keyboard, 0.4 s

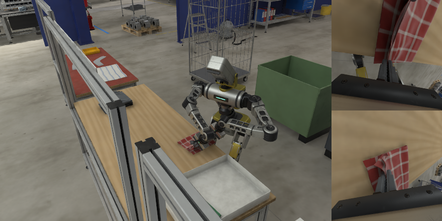R 137 1139 1422, -34 78 53, -49 -63 61, 3. L 266 1138 1501, -28 89 37, -52 -47 72, 3. Base. Camera 1977, -3 51 86, 100 6 0

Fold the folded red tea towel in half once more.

R> d1 f2 s3 z2 L> d1 f2 s2 z2
